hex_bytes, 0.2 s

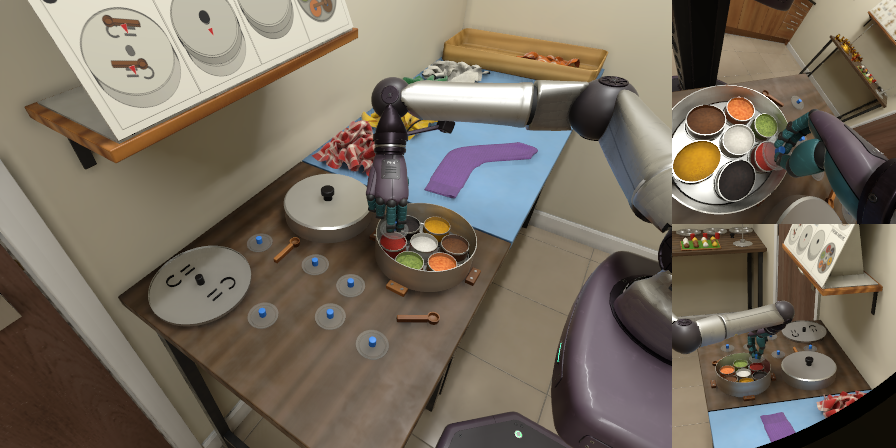R 102 535 590, 2 100 1, -10 1 -100, 3, tips 15 38 124, 24 57 125, 6 56 125, -10 43 56, -22 42 51. Base. Camera 1465, -2 67 74, 100 3 0

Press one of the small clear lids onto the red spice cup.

7F18048B87E5825800FFF800800800800800800800800800800800800800800800800800800
